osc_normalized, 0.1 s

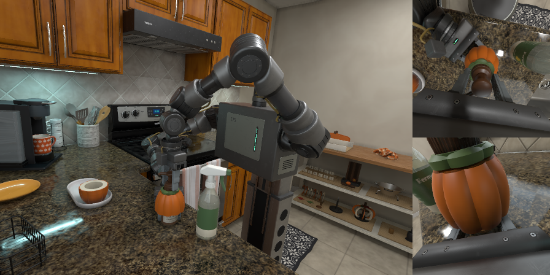R 477 22 23, 40 84 -36, 90 -43 0, 57. L 480 23 148, -1 0 -100, -11 99 0, 48. Base. Camera 810 639 480, -59 -77 -23, -80 59 8

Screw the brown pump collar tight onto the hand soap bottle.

[0.000, 0.000, 0.000, 0.000, 0.000, 0.000, 0.14, 0.000, 0.000, 0.000, 0.000, 0.000, 0.000, -0.48, 0.000, 0.000, 0.000]
